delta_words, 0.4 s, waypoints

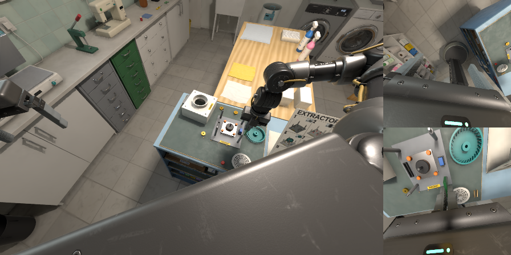R 278 578 360, 0 100 0, 93 0 -37, 5. L -386 290 174, 0 100 0, 94 0 34, 110. Base. Head -20 58. Camera 742, 0 85 53, 100 0 0

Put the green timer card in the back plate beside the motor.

R left 57 down 9 away 76 tipaway 1 ccw 1 close 5 L right 0 tipaway 0 B500500500 E501500
